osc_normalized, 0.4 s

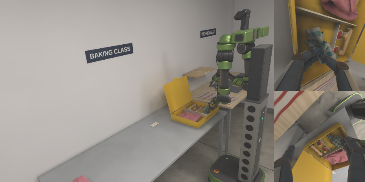R 426 -294 265, 13 15 -98, -86 52 -3, 126, tips 0 -75 145, 12 74 146, -12 74 147. L 363 -102 89, 56 -3 -83, 83 4 56, 0, tips 0 5 145, 12 -6 148, -12 -6 147. Base. Camera -573 1759 1040, 73 -61 -32, -67 -74 -10

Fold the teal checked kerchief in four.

[0.000, 0.000, 0.000, 0.000, 0.000, 0.000, -1.00, 0.000, 0.000, 0.000, 0.000, 0.000, 0.000, 0.000, 0.000, 0.000, 0.119, -0.002, 0.304, 0.007, 0.067, 0.001, 1.00, 0.000, 0.000, 0.000, 0.000, 0.000, 0.000, 0.000, 0.000, 0.000, 0.000, 0.000, 0.000]
